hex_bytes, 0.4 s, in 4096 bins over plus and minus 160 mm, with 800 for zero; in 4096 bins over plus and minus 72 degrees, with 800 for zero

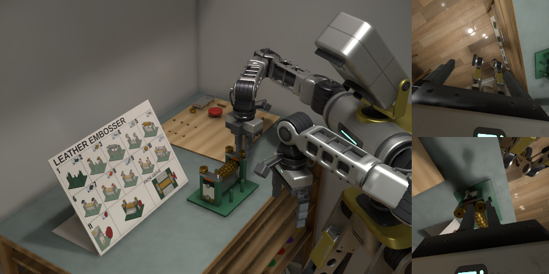R 112 907 1435, 1 100 0, 73 0 -68, 25. L 185 782 992, 0 100 0, -32 0 95, 110. Base. Camera 1045, 0 51 86, 100 1 0

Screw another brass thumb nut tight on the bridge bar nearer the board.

8018008007FE7F9D96FFF800800800800800800000800800800
